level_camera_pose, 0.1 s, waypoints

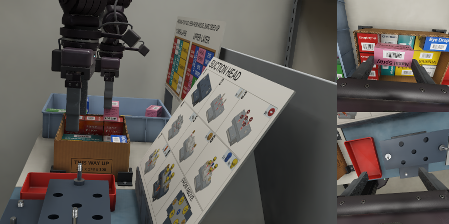R -145 189 760, 0 100 0, 8 0 -100, 110. L -142 244 1179, 0 100 0, 11 0 -99, 80. Base. Camera 409, 2 22 98, 100 -9 0
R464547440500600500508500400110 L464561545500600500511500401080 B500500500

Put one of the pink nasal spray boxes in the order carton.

L467561539501600500513500401075
